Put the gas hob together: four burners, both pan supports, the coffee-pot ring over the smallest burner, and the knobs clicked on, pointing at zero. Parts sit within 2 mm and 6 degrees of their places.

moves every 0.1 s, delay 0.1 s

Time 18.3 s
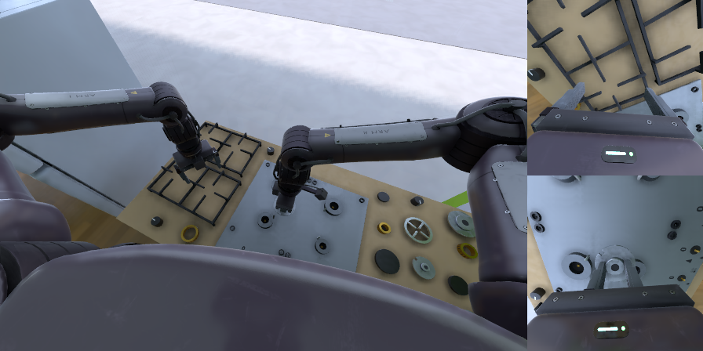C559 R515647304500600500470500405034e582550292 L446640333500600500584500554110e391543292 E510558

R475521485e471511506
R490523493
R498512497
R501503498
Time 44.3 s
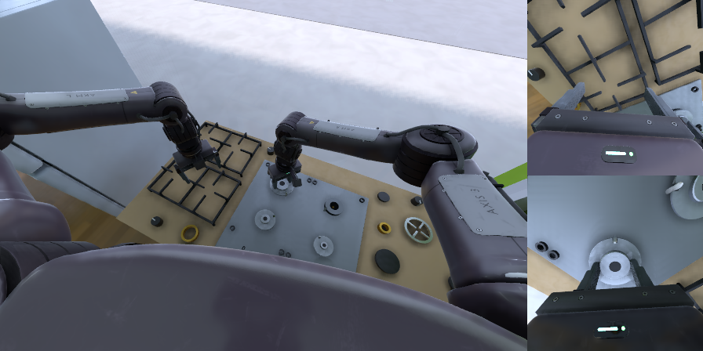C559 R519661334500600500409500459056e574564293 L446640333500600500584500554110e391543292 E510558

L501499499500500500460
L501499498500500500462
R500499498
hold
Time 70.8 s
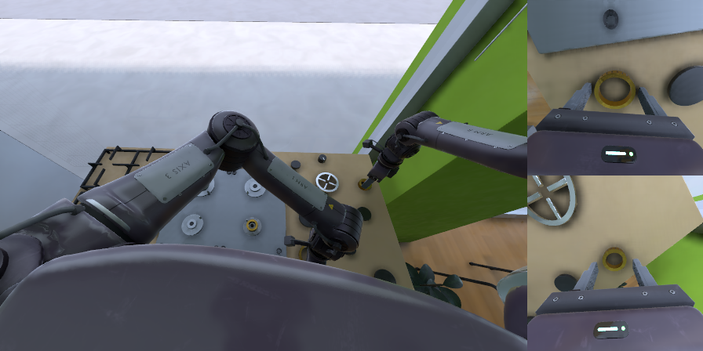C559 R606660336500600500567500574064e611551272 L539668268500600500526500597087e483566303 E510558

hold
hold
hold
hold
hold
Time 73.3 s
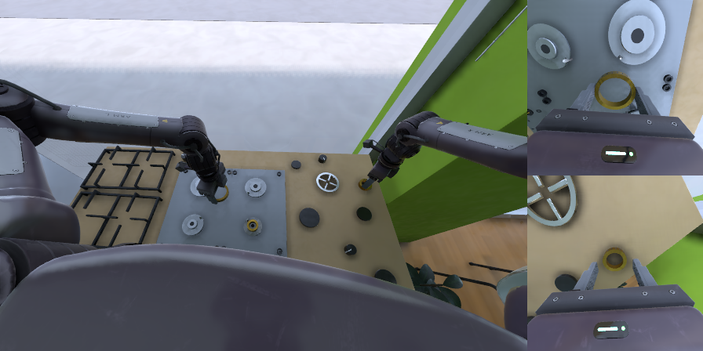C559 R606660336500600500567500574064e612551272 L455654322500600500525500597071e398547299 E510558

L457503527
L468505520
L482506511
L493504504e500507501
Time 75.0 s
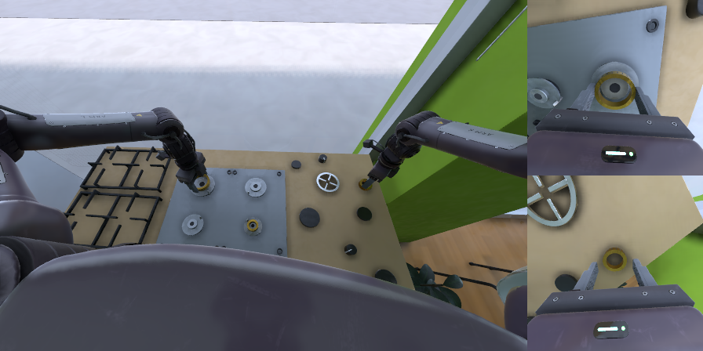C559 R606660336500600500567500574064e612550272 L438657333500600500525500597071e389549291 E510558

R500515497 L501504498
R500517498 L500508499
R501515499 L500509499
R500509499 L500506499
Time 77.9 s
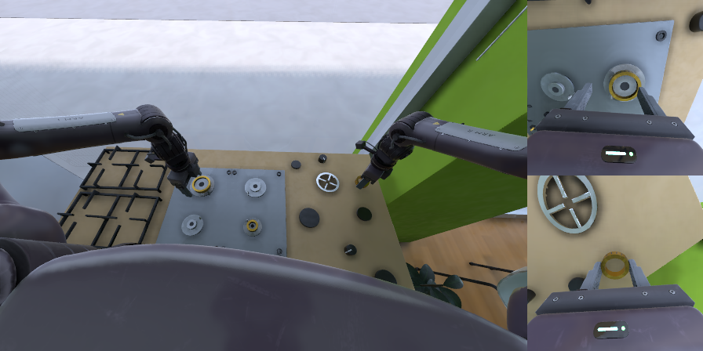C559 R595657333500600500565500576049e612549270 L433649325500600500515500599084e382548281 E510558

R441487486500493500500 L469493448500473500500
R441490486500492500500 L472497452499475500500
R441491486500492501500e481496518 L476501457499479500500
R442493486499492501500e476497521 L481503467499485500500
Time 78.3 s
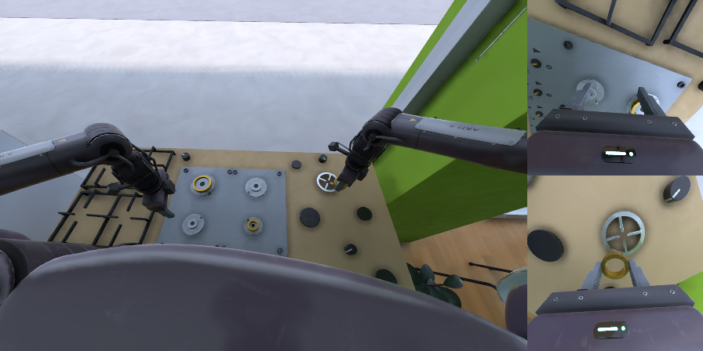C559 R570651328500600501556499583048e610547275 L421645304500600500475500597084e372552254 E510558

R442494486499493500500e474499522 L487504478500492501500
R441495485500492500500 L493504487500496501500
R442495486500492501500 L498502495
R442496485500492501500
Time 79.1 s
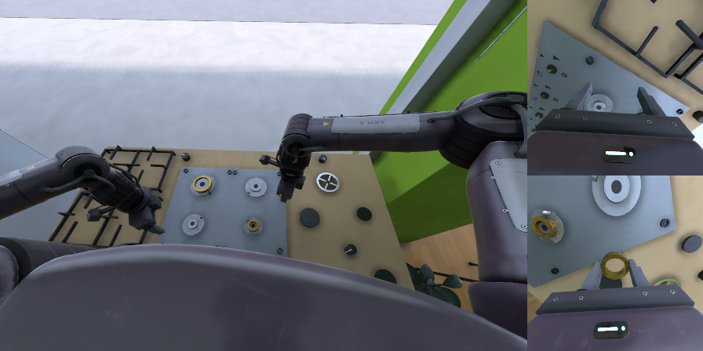C559 R517648316500600500535500594048e581548293 L414648293500600500460500592084e371553240 E510558

R443499485500493500500
R446501487501494500500
R452502488501496501500
R463502490500497501500
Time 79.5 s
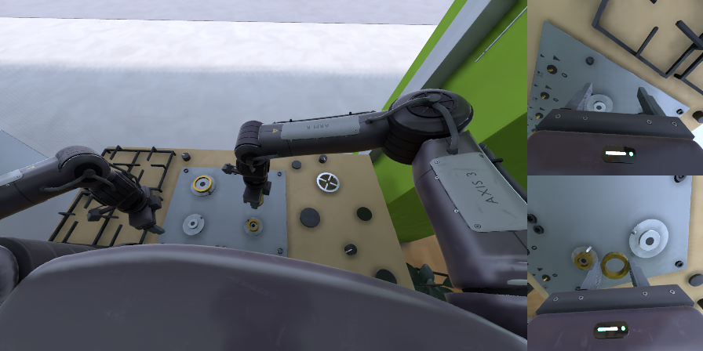C559 R492648310500600500525500597048e559551297 L414648293500600500460500592084e371553240 E510558

R476503493
R488503496500499500500
R497501498
hold
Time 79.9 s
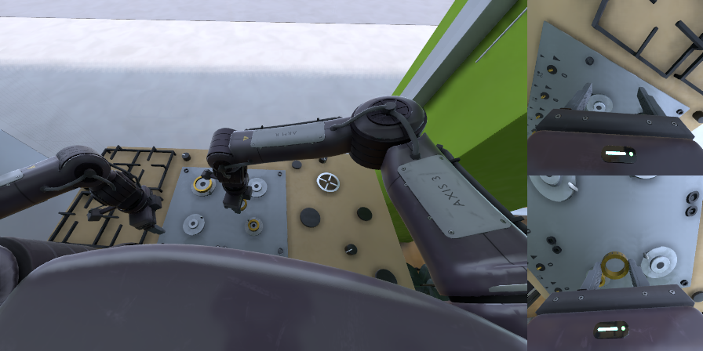C559 R480650307500600499522501598048e548553296 L415648293500600500460500592084e372553240 E510558

hold
hold
hold
hold
hold
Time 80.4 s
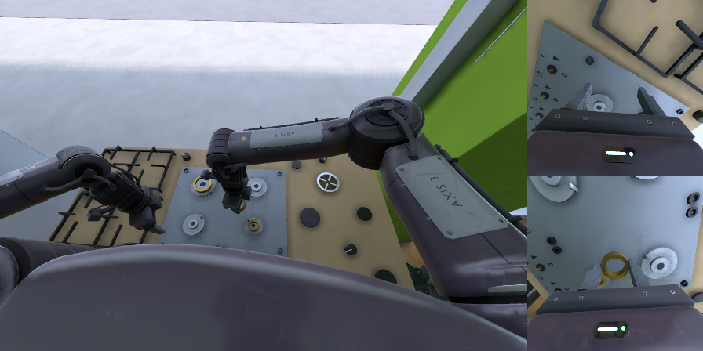C559 R480650307500600499522501598048e548553296 L415648293500600500460500592084e372553240 E510558

hold
B499502505
B497508518
R500499498 B494517536
L497500498500500499500 B491524550
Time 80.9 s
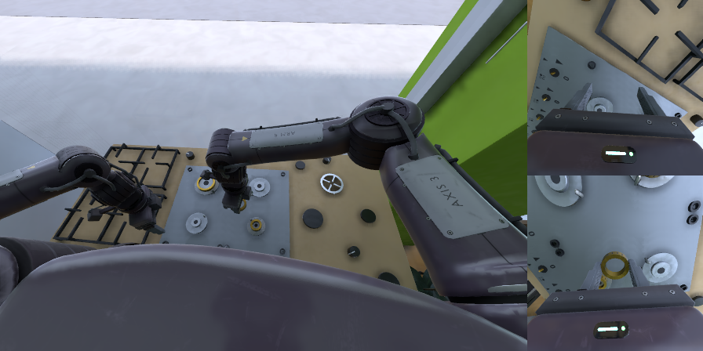C559 R479650307499600499522501598048e548553295 L414647293499600500460500592084e371553241 E510558

B489527558
B489527559
B491524552
B493518538
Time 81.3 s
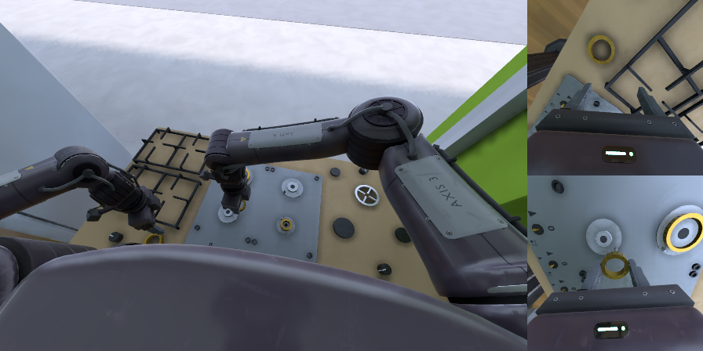C559 R480650307500600499521500598048e552553295 L415648293501600500460501592084e375553242 E510558

B497509519
hold
hold
hold
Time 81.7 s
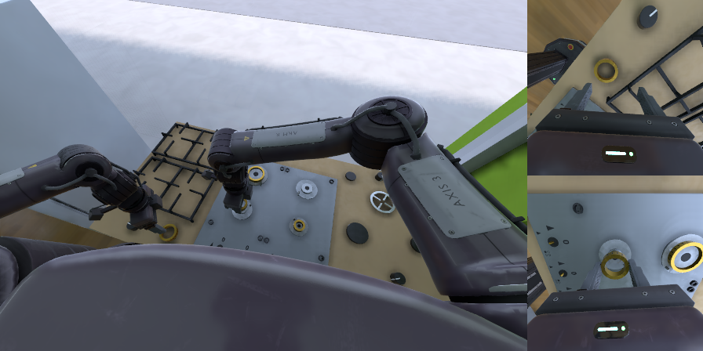C559 R481650307500600500522501598048e549553297 L416648294500600500461500592084e372553241 E510558

hold
hold
L498500497
hold
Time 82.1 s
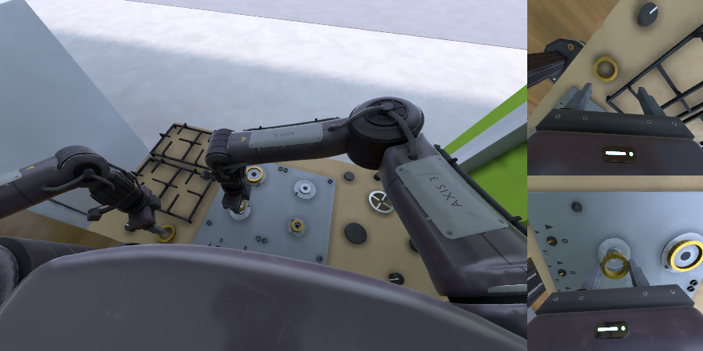C559 R480650307500600500521501598048e548553296 L414648293500600500460500592084e372553240 E510558

hold
hold
R501501499
R500508498
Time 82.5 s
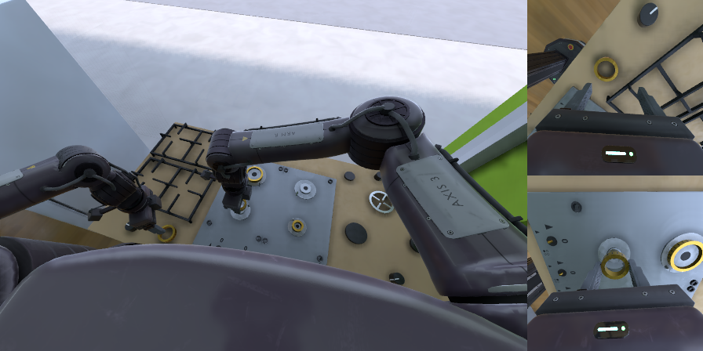C559 R480650307499600499522501598048e548553296 L415648293500600500460500592084e371553240 E510558

R500516497
R500515498
R501509499
R501504499
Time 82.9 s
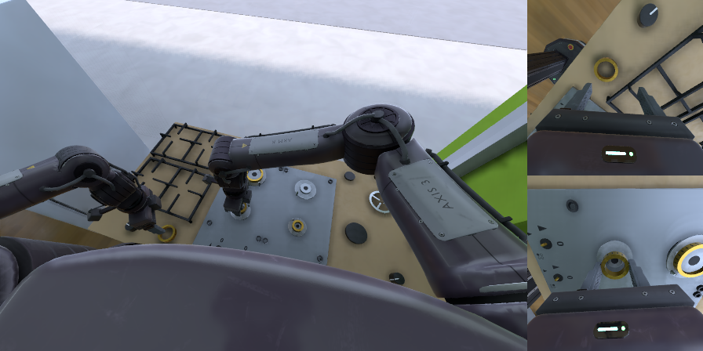C559 R480656307500600499522501598048e547556296 L415648293500600500460500592084e372553240 E510558

hold
R501500498
hold
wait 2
R500502499
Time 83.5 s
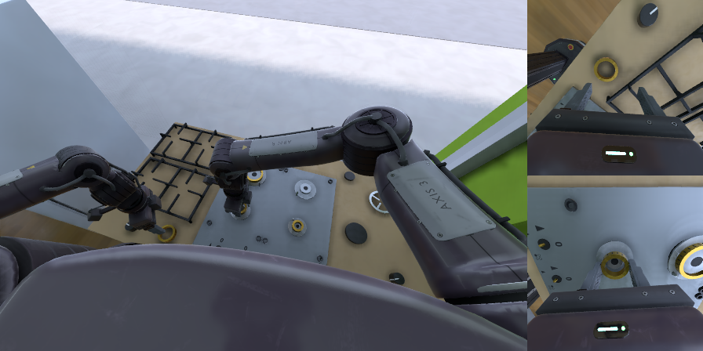C559 R480657307500600500522501598048e547557296 L415648293500600500460500592084e372553240 E510558

R500505498
R500508498
R501509499
R501506499
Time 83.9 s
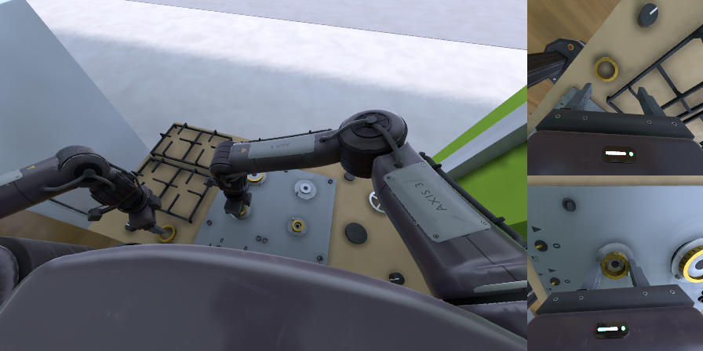C559 R479660306500600499521501598048e546559295 L415648293500600500460500592084e371553240 E510558

R501502499
hold
hold
R501501499500500500514 L500499499500500500490
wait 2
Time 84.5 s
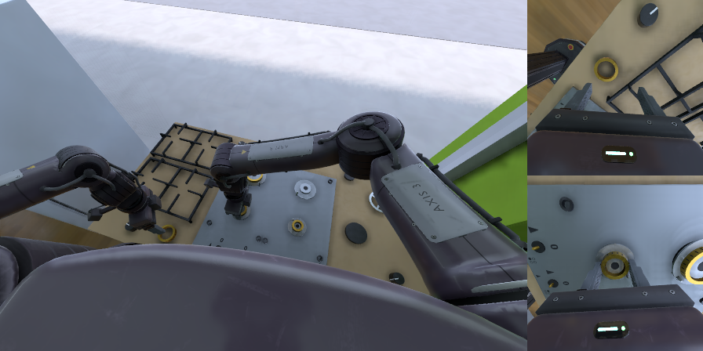C559 R479661307500600500522500598048e545559295 L415648293500600500460500592084e371553240 E510558

hold
hold
hold
R501494498 L501501495
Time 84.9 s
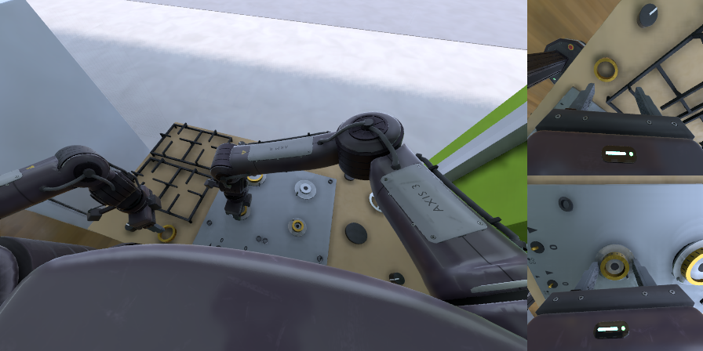C559 R479661306500600500521500598062e545560295 L415648293500600500460500592074e372553240 E510558

R501485498 L500503488
R511481503500501500500 L500509483
R530484510500502500500 L499519483
R547489515500503500500 L500523489
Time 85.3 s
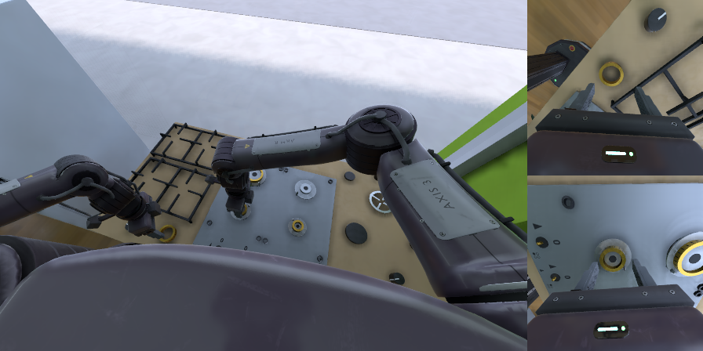C559 R486655309500600500523500597062e552556297 L414653288500600500460500592074e372553236 E510558

R556493519500505500500 L501518495
R559496520500506500500 L501511498
R559498519500507500500
R559499519500508500500
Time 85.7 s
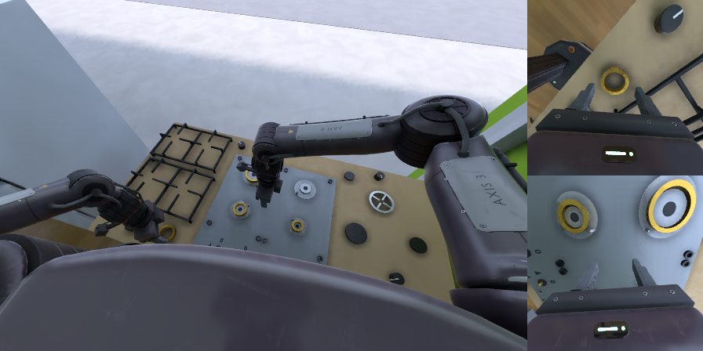C559 R507653316500600500530500595062e568552296 L414659286500600500461500592074e371552238 E510558

R559499519500508500500 L500499498501500500500
R559499519500507500500
R559500519500507500500
R560501520500508499500 L501499499
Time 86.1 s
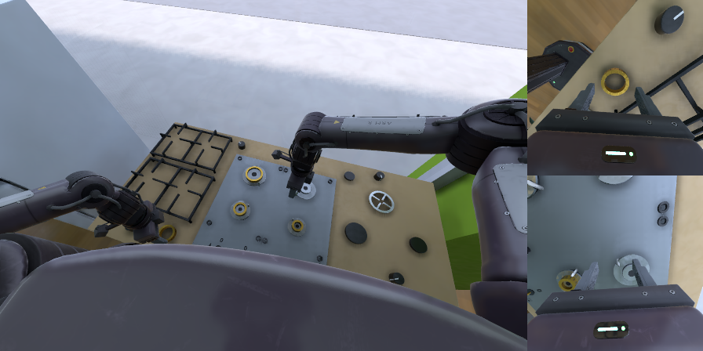C559 R533653325499600500541500591062e587550291 L413659286500600500461500592074e371552237 E510558

R559502521500508499500
R559503520500507500500
R559503519501507500500
R559504519501508500500
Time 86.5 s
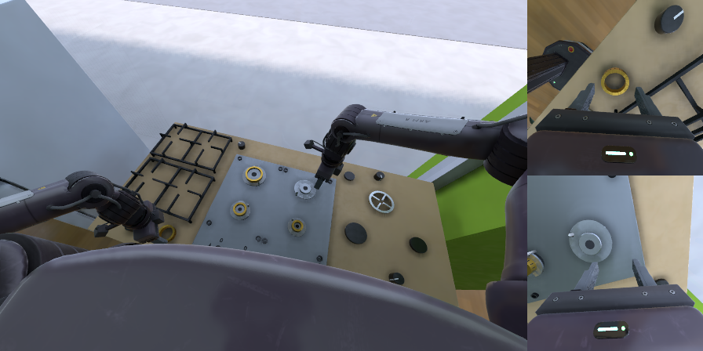C559 R562654336500600500553500585062e601549283 L413659286500600500461500592074e371552237 E510558

R559505519500507500500
R555506518500506500500
R547508516500504499500
R536509512501503499500
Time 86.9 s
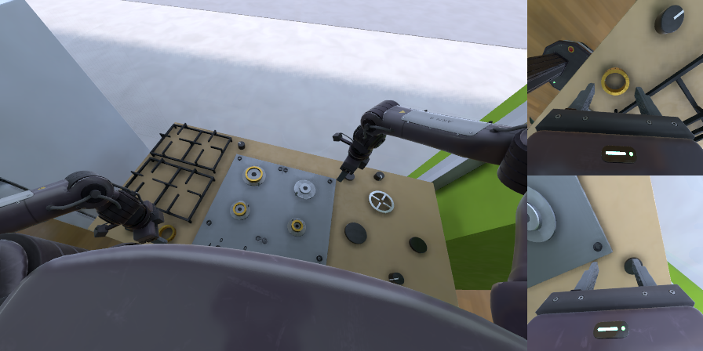C559 R584657343499600500560501580062e603551281 L413659286500600500461500592074e371552237 E510558

R524509508
R514506503
R505502500500500500500
hold
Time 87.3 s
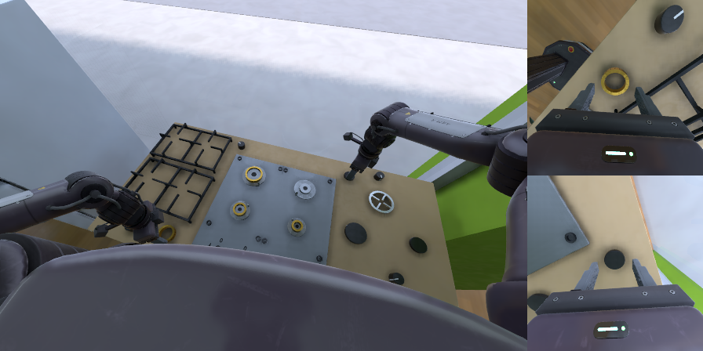C559 R593660347500600500561500579062e601554282 L413659286500600500461500592074e371552237 E510558

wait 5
R500499499
hold
hold
R500500498
R500501498500500500496
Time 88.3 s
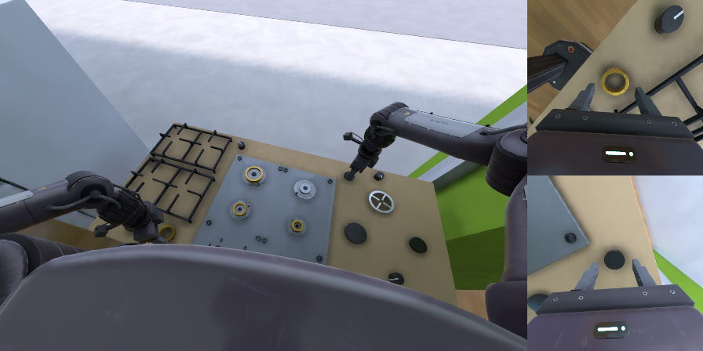C559 R593660347500600500561500579062e601554282 L413659286500600500461500592074e371552237 E510558

R500507498
R499514499
R500517499
R500515499
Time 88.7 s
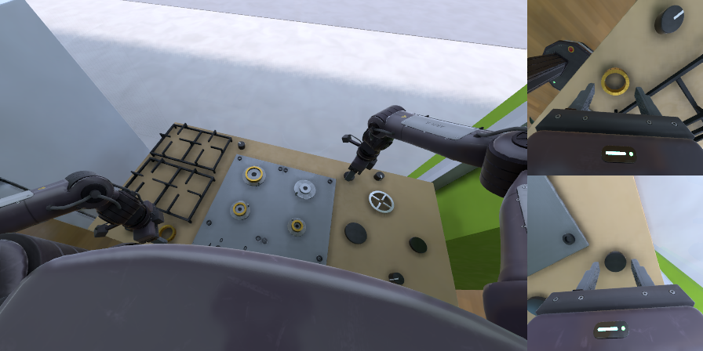C559 R592664347500600500562500579058e600556283 L413659286500600500461500592074e371552237 E510558

R501508498
hold
hold
hold
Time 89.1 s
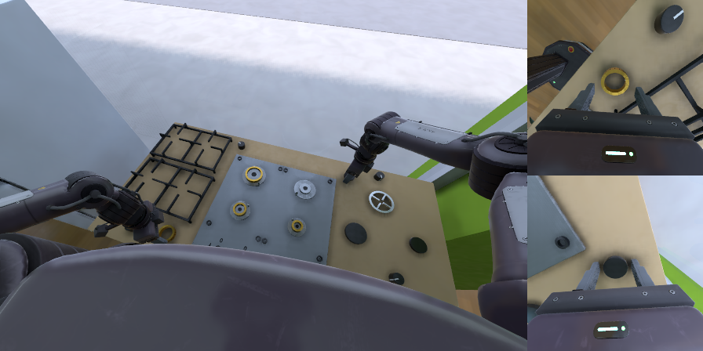C559 R592668347500600500561500579058e599559283 L413659286500600500461500592074e371552237 E510558

R500499499501500500480
hold
hold
hold
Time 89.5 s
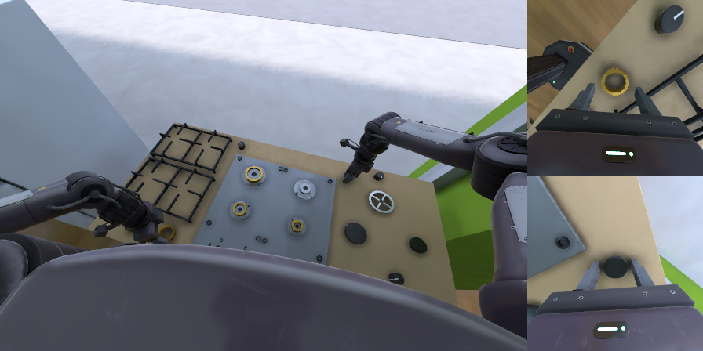C559 R592668347500600501561499579058e599558283 L413659286500600500461500592074e371552237 E510558

hold
hold
R501498498
R500491498
R497483496
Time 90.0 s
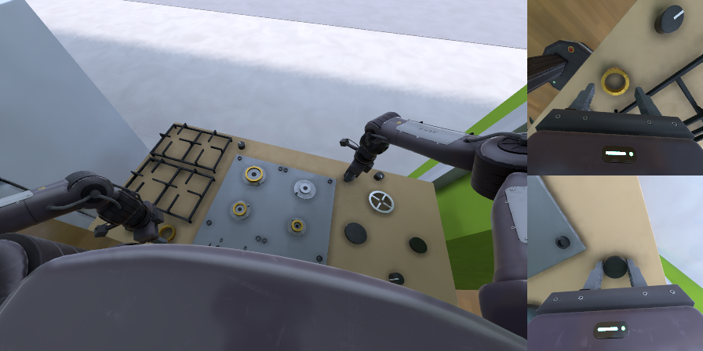C559 R592668347500600501561499579043e600558283 L413659286500600500461500592074e371552237 E510558

R486478486e511483494
R474477474e516481490
R464480465e515485488 Le499499504
R458485461
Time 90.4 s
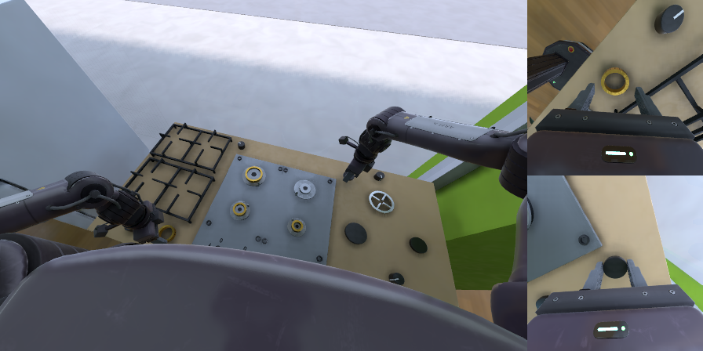C559 R586660341500600501561499579043e605551279 L413659286500600500461500592074e371552237 E510558

R456489459499500501500
R455491460
R456494459
R456496459
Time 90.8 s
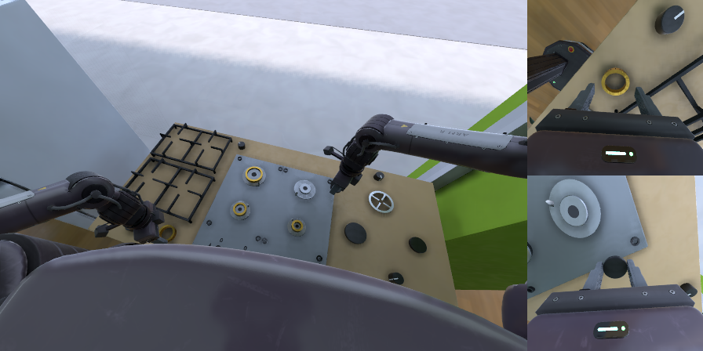C559 R567655324500600501562500579043e610549275 L413659286500600500461500592074e371552237 E510558

R455497458
R455498458e486503513
R456500458
R458501461
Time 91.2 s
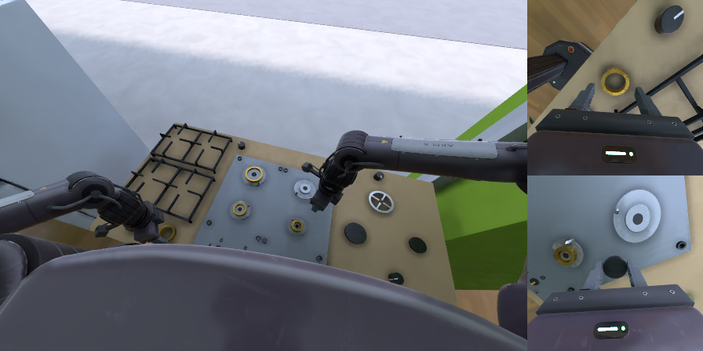C559 R547653306500600501562500579043e606550278 L413659286500600500461500592074e371552237 E510558

R465503467
R475504475
R487504486
R496502495
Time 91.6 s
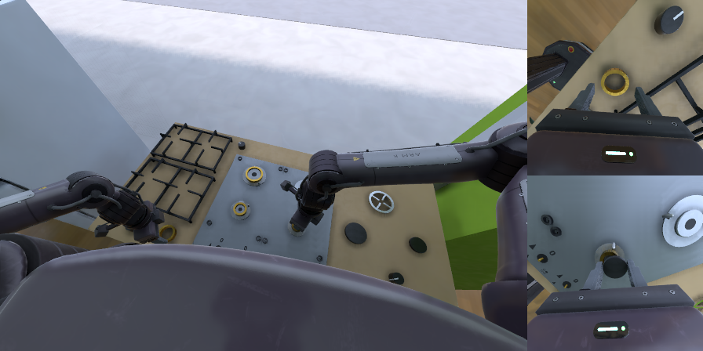C559 R531655291500600500561500579043e597555285 L414659286500600500461500592074e371552238 E510558

R501501499
hold
hold
hold
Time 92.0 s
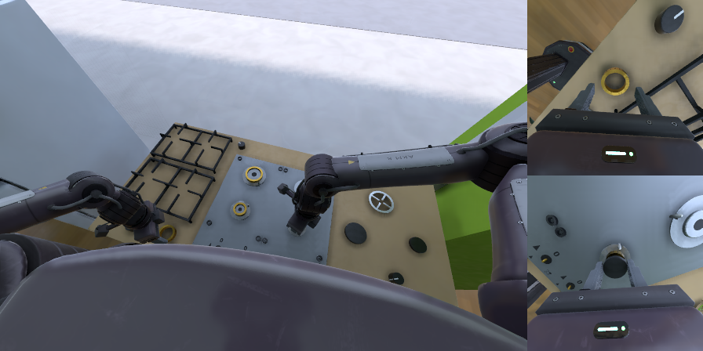C559 R530656291499600500561500579043e597555285 L413659286500600500461500592074e371552238 E510558

R500502499 L500510499
R500506499 L500521498e499496521
R500508500 L500521498e500495524
R501508500 L501516499e502497520
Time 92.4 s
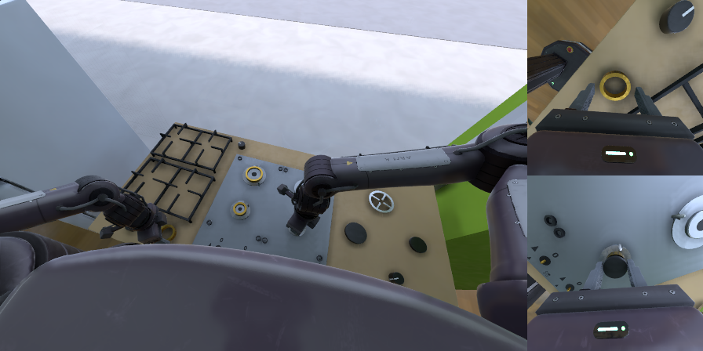C559 R530657291500600500562500579043e597556285 L413665286500600500461500592074e371551242 E510558

R501505499 L501509499e501500510
R501502498
hold
hold
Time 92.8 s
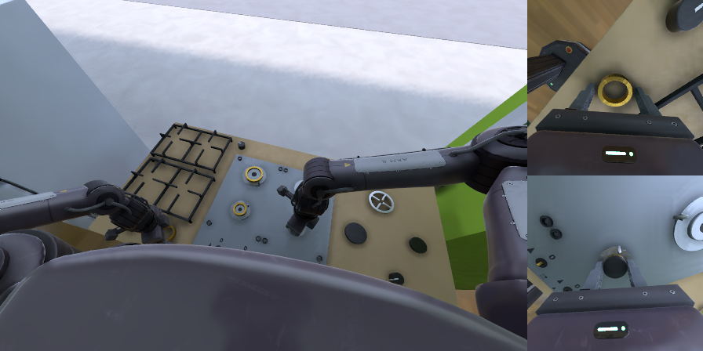C559 R530659291500600501561500579043e596557285 L413668286500600500461500592074e371551246 E510558

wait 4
R501500498
hold
hold
R501501498
hold
hold
R501502498500501500525 L501499499500500500480
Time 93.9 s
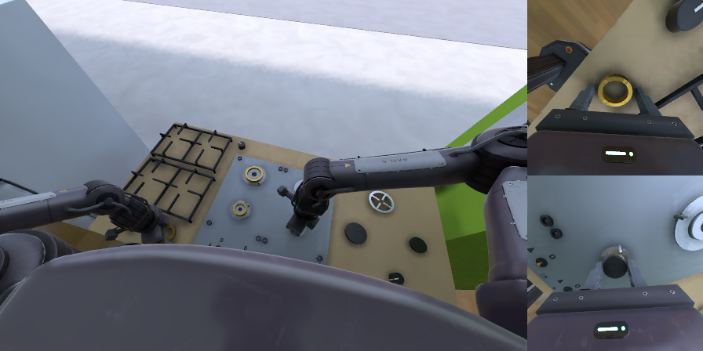C559 R530659291500600501561500579043e596557285 L413668286500600500461500592074e371551246 E510558

hold
hold
hold
hold
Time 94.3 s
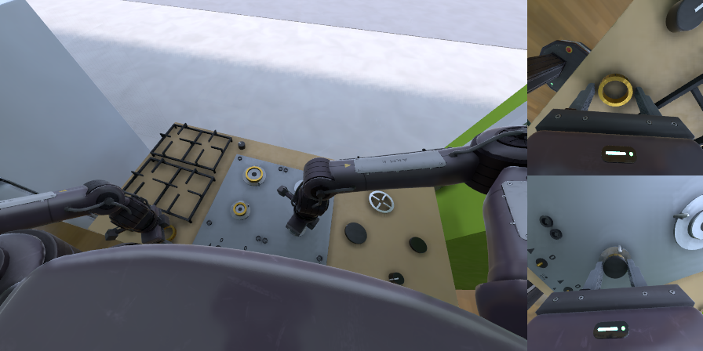C559 R530659291500600501562500578048e596557285 L413668286500600500461500592067e371551246 E510558

R500500499
hold
hold
R501494499 L500494499
R501486499 L500485499
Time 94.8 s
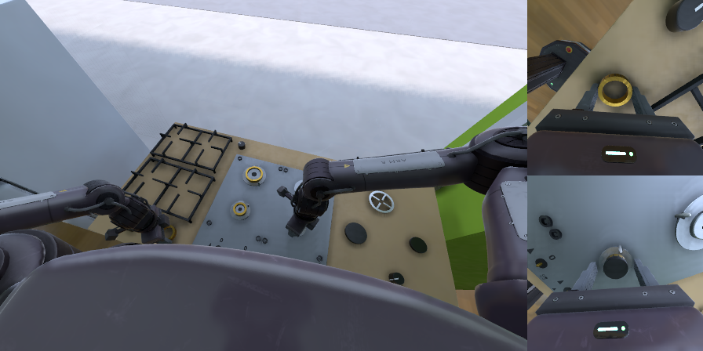C559 R530659291500600500562500578068e596558285 L413668286500600500461500592059e371551246 E510558

R512482497 L506472500
R531483495500502500500 L514459503
R548488492500505500500e541485469 L528460508
R559493491500506500500e545487457 L545474513
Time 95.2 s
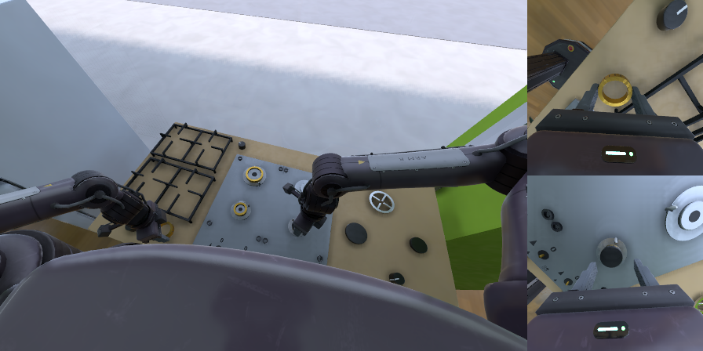C559 R539652290500600501564500577068e609551277 L418654288500600501460500592059e372550243 E510558

R563497491500507500500e545492447 L557488518
R563499492500508500500e540494442 L561496520
R561500491500509500500e533497439 L561499520
R561500490500509500500e526499438 L561499519500500500500
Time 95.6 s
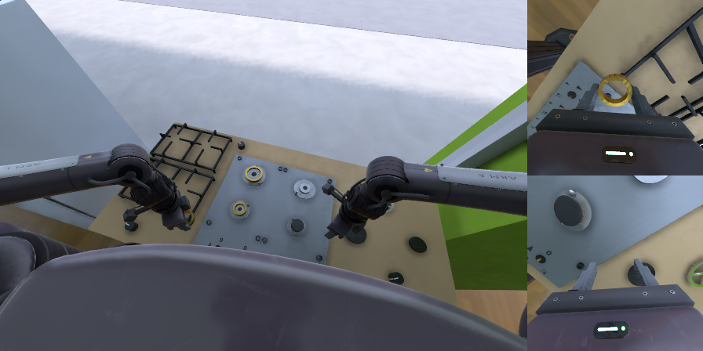C559 R562651287500600501571500570068e622549258 L438650295500600500461500592059e375553268 E510558

R562501489500509500500 L561499518
R563502489500509499500 L562499518e557504559
R562503490500509499500 L562499518e562496551
R562504491500509500500 L562499519e564494542
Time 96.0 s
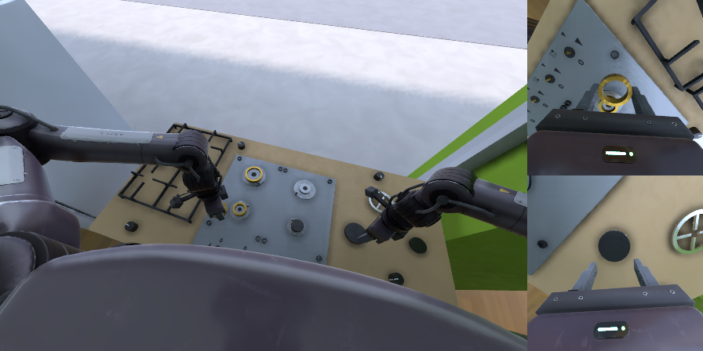C559 R589652282500600501580500560068e631549230 L465650304499600500461500592059e397555298 E510558

R561506491500508500500 L561499519e563496532
R560507491500508499500 L560499519e562494524
R556508491500507499500 L559498519e562494517
R548510492500505499500 L559499519
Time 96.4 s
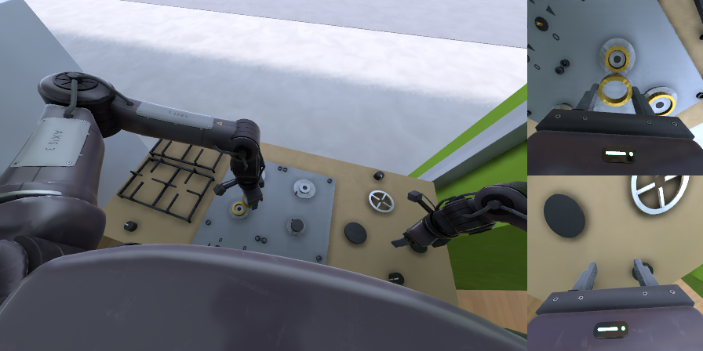C559 R617654279499600501587500549068e630552213 L492649313499600500460500592059e424552314 E510558

R536511494500503499500 L559499519
R522511496500502499500 L560499519e564499500
R510508497 L559500519e567492494
L559499520
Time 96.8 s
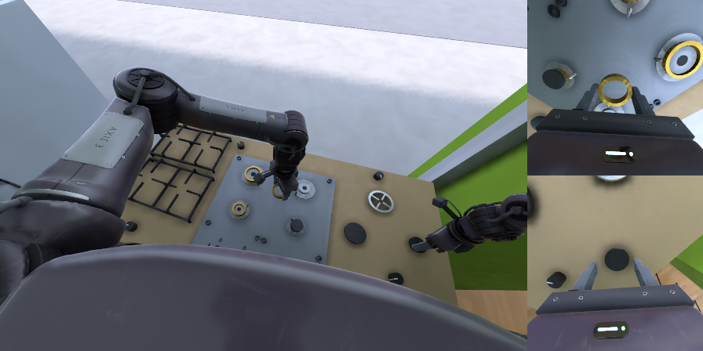C559 R633660276500600500590500544068e630552212 L519650321499600499461500592059e451552316 E510558

R499499500 L548505516
L530517509
L513519505
L502511502
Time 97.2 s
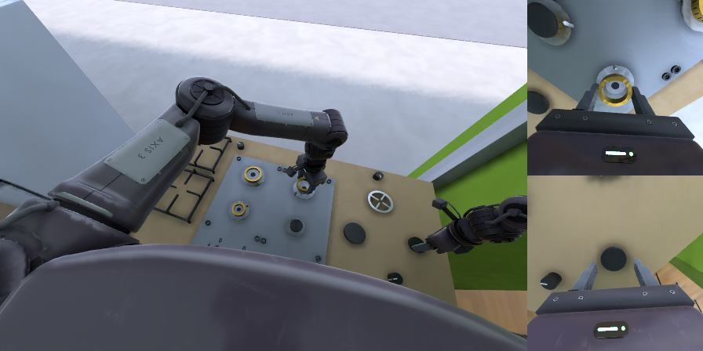C559 R634661276500600500590500544068e629552213 L540654328499600500461500592059e474555310 E510558

L498503500
L497500499500500500500
hold
hold
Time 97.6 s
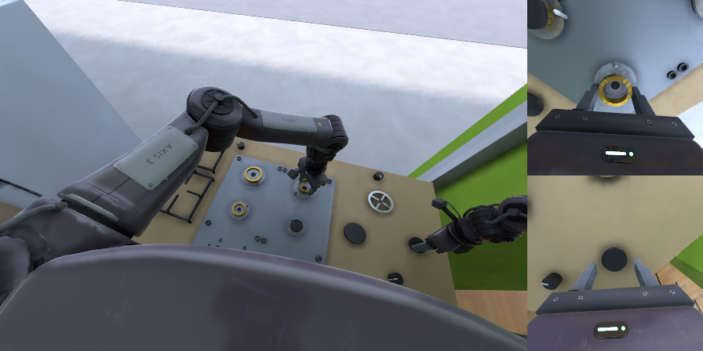C559 R634661276500600500590500544068e630552213 L541657329500600500461500592059e476557309 E510558

L499499499
R499499499
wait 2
L498499499
R498498499 L497499499
